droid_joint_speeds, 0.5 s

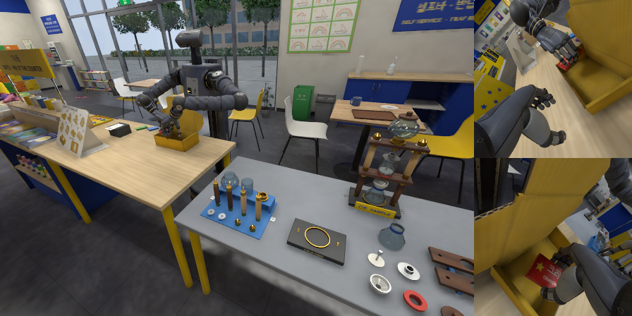R joints 59 30 -67 109 94 -79 -49, 379 -11 894, 0 0 -100, -50 86 0, 50, tips 15 13 124, 21 79 125, 3 78 125, -12 79 122, -27 74 109. L joints 67 63 -69 111 102 -63 -37, 463 200 933, 0 0 -100, -21 98 0, 60, tips 15 -9 124, 21 -84 126, 4 -85 125, -13 -85 121, -28 -87 109. Torso joints 671. Base. Camera 1046 1179 1394, -65 -56 -51, -63 77 -4

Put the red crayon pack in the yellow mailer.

[-0.22, -0.09, -0.16, -0.15, -0.22, 0.16, -0.19, 0.63, 0.000, 0.000, 0.000, 0.000, 0.000, 0.000, 0.000, 0.000, 0.000, 0.000, 0.000, 0.000, 0.000, 0.000, 0.000, 0.00, 0.00, 0.00, 0.00, 0.00, 0.00, -0.01, 0.37, 0.000, 0.000, 0.000, 0.000, 0.000, 0.000, 0.000, 0.000, 0.000, 0.000, 0.000, 0.000, 0.000, 0.000, 0.000, 0.000, 0.000, 0.000, 0.000]
